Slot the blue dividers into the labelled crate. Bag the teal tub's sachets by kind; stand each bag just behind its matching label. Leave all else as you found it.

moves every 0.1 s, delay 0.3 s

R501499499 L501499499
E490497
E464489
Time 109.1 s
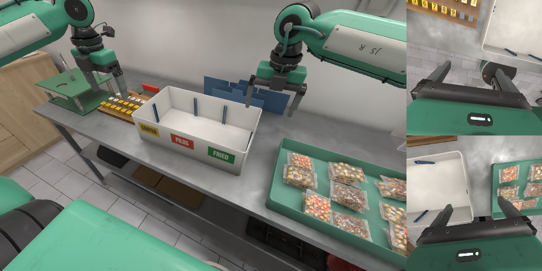C544 R547572352500600500593500463110e615529289 L425567366500600500593500463110e359538304 E522544

R500499498 E432479
L500498498 E406470
E398468
E412472
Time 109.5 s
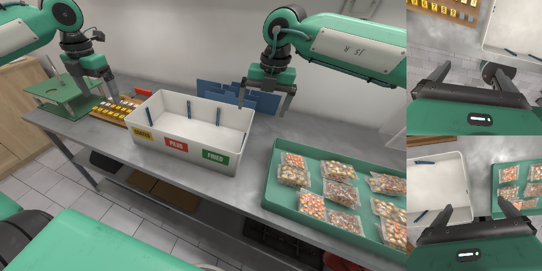C543 R538572355500600499595500470110e610529297 L415568359500600500595500470110e354538293 E518543

E443482
hold
hold
hold
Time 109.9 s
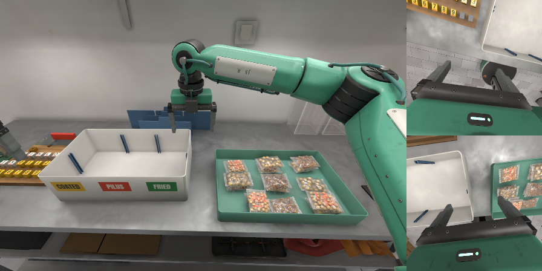C536 R486575358500600499600500510110e575532333 L371570314500600500600500510110e341541230 E495536

hold
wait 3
R501496499e499497500 L501495499e500495501
R501489499e499491500 L501489499e500489501
R501481499e499484500 L501482499e500482502
